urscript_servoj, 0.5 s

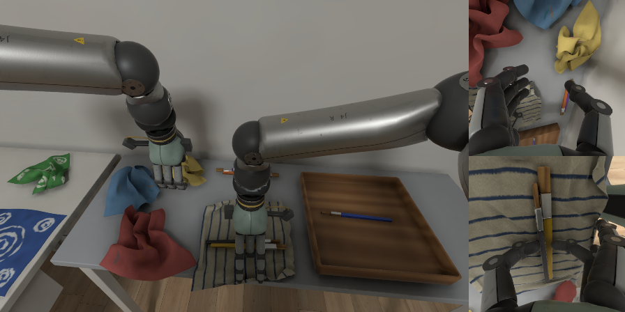R joints 105 9 -111 102 -69 19 -2, 428 -2 6, -16 -2 -99, -98 -8 16, 15, tips 0 -19 129, 23 82 143, 0 14 131, -23 82 143. L joints 127 36 -121 114 -68 9 -17, 552 191 132, 26 1 -97, 97 -2 26, 60, tips 0 40 145, 23 -38 147, 0 -38 147, -23 -38 147. Torso joints 617. Base. Camera 139 9 552, 75 7 -66, 9 -100 0
servoj([1.8266, 0.1586, -1.9385, 1.7867, -1.2099, 0.3334, -0.0368]) # right
rq_move(225) # right
set_thumb([0.000, -0.019, 0.129]) # right
set_index([0.023, 0.082, 0.143]) # right
set_middle([0.000, 0.014, 0.131]) # right
set_ring([-0.023, 0.082, 0.143]) # right
servoj([2.2219, 0.6349, -2.1114, 1.9816, -1.1789, 0.1596, -0.2937]) # left
rq_move(134) # left
set_thumb([0.000, 0.040, 0.145]) # left
set_index([0.023, -0.038, 0.147]) # left
set_middle([0.000, -0.038, 0.147]) # left
set_ring([-0.023, -0.038, 0.147]) # left
set_torso([0.617])
set_base([0.000, 0.000, 0.0000])

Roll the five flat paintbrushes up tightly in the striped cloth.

rq_move(193) # right
set_thumb([0.000, -0.025, 0.129]) # right
set_index([0.023, 0.102, 0.129]) # right
set_middle([0.000, 0.023, 0.131]) # right
set_ring([-0.023, 0.102, 0.130]) # right
rq_move(133) # left
set_index([0.023, -0.037, 0.147]) # left
